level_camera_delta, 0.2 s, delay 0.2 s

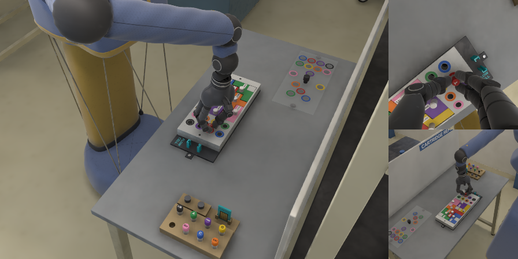R 67 997 939, -11 99 -2, -94 -11 -34, 5, tips 0 -14 176, 15 12 177, -15 15 178. Base. Camera 1916, 1 74 68, 100 -1 0

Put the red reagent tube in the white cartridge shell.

R500506500500500500495t500509497i500494498m500489496 B500500500
